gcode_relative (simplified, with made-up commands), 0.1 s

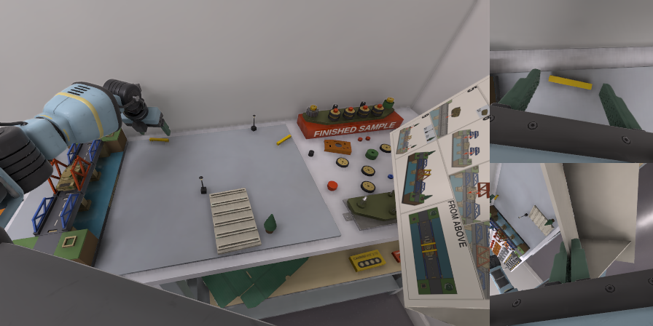R 480 -365 1256, 5 51 -86, -7 -86 -51, 3. L 669 492 907, 40 6 -91, 18 -98 1, 83. Base. Head 15 46. Camera 137 21 1405, 67 18 -72, 26 -97 0

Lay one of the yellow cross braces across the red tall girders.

T1 G91 G1 X0.0 Y0.0 Z0.0 A0.0 B0.0 C0.0 S3.3
